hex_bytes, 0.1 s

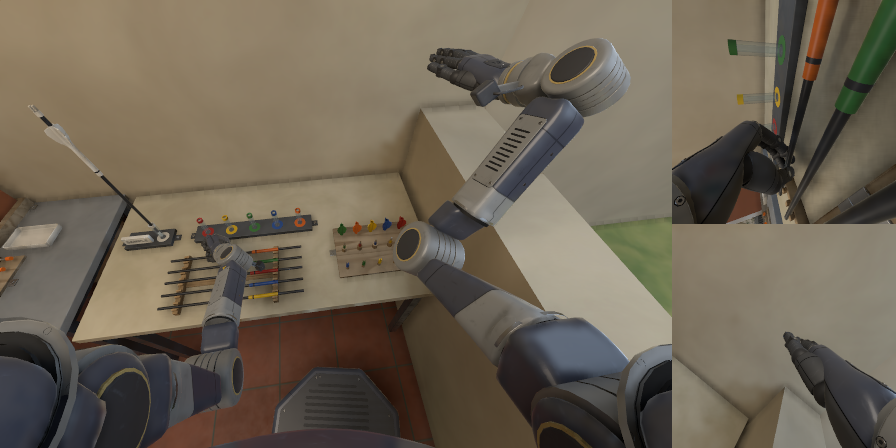R 231 276 509, -14 88 45, -27 -47 84, 29, tips 55 104 74, 27 141 100, 5 153 102, -18 145 97, -40 123 85. L -429 761 417, -73 67 -10, 13 0 -99, 1, tips 15 -38 124, 24 -54 125, 7 -55 125, -10 -40 59, -20 -38 54. Base. Camera 790, 0 81 59, 100 0 0

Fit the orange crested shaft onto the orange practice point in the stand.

800800800800800800B4C800800800800800800800800800800800800800800800797802790800800800FF1800800800800800800800800800800800800800800800800800800
